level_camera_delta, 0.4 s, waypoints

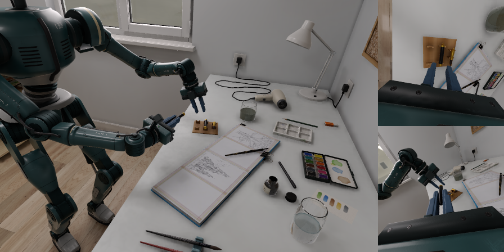R -36 468 796, 58 0 81, 80 20 -57, 9. L 70 527 991, 35 94 -4, 91 -35 -23, 25. Base. Camera 1368, 2 53 85, 100 -3 0

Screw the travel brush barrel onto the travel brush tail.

R500500500445500423491 L508518505495486499500
